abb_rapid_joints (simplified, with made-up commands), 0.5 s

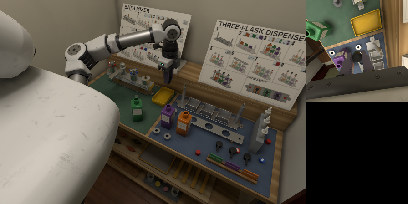R joints -38 105 75 98 72 102 39, 717 -112 197, 0 0 -100, 98 -21 0, 24. Torso joints 606. Camera 97 -315 676, 66 30 -69, 40 -91 -1
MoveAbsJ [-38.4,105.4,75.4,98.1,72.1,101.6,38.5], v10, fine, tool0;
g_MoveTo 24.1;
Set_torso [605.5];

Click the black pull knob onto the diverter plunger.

MoveAbsJ [-46.8,105.4,78.2,86.0,74.9,102.1,67.6], v300, fine, tool0;
g_MoveTo 13.4;
Set_torso [604.3];
